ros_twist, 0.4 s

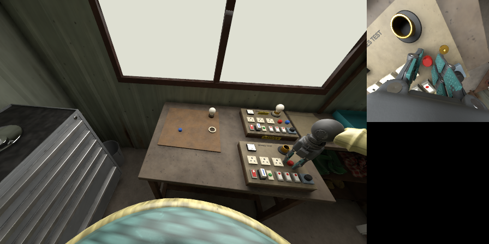R 557 -460 76, 0 -1 -100, -72 -70 0, 32. Base. Camera 131 13 691, 70 12 -71, 17 -99 0

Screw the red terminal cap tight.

twist: {linear: {x: 0.001, y: -0.001, z: -0.001}, angular: {x: 0.00, y: 0.00, z: 1.93}}
gripper: {position: 0.032}
cmd_vel: {linear: {x: 0.000, y: 0.000}, angular: {z: 0.000}}
